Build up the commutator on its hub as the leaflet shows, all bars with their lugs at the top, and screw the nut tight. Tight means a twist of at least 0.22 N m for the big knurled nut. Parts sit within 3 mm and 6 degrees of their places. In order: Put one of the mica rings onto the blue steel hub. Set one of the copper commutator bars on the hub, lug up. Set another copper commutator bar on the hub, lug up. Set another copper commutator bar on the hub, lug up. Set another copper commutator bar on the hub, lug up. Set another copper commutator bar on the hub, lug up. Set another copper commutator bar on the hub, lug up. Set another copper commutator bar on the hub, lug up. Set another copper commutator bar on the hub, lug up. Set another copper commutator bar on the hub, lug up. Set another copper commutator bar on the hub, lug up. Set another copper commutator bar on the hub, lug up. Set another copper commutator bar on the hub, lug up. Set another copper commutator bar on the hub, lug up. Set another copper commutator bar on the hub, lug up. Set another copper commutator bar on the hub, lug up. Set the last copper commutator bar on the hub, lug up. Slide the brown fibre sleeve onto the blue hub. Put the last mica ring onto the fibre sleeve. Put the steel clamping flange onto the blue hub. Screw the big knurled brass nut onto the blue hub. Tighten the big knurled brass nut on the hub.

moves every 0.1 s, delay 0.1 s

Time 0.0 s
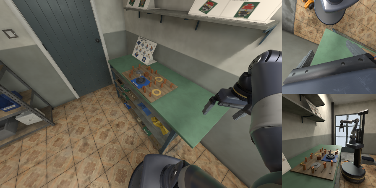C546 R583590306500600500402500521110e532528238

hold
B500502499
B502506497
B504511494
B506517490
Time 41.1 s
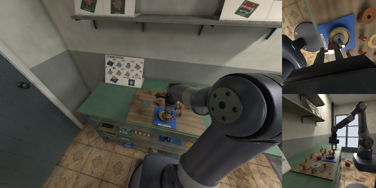C546 R541643338500600500521500598031e542530275

R502519501
R502516501
R501513500
R501512500
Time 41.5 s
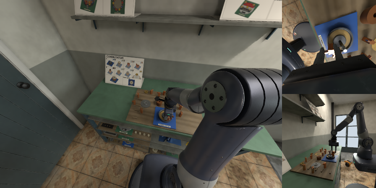C546 R542652339500600500521500598031e542532281

R500510499
R500508499500501500510
R500504499500501500507
hold
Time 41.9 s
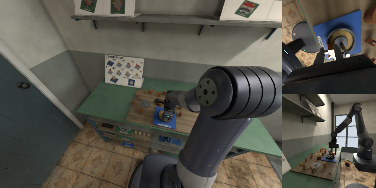C546 R542656339500600500522500597040e542533284

hold
hold
R501500500
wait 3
R500487499
R500474499500500500484
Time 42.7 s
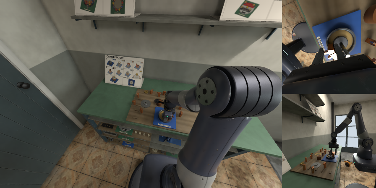C546 R542656339500600500522500597038e542532282

R501466500
R502465504
R504471515500503500500
R507482527500505500500
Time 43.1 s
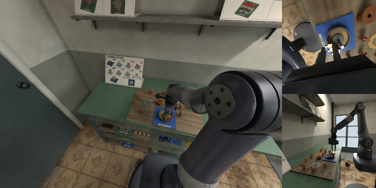C546 R542641341500600500523500597022e542530275

R510496538499507500500
R512506545499508500500
R512511547500508500500
R512511548501508500500
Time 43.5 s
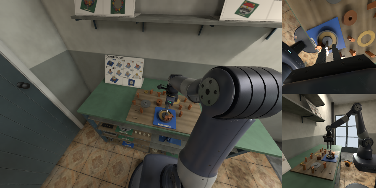C546 R546640358500600499533501594022e544535290

R512511548501509500500
R512511547501509500500
R512511547501508500500
R512511547501508500500
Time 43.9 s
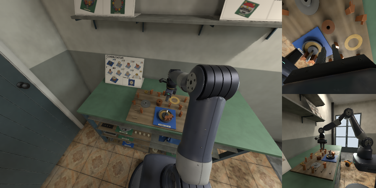C546 R551646379500600499545501589022e547546308

R512511547501508499500
R512510545501508499500
R510508539500507500500
R508507532500506500500
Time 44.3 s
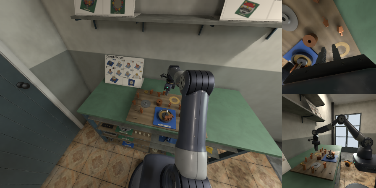C546 R556650399500600499556500583022e549562323

R506504522501504500500
R504502512
R502500505
hold
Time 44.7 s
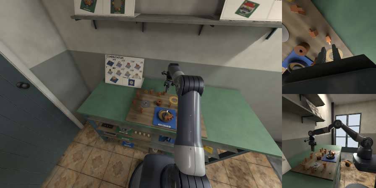C546 R558652408500600499560501580022e550569328

hold
hold
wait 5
R500507499500497500500
R501514500500494500500
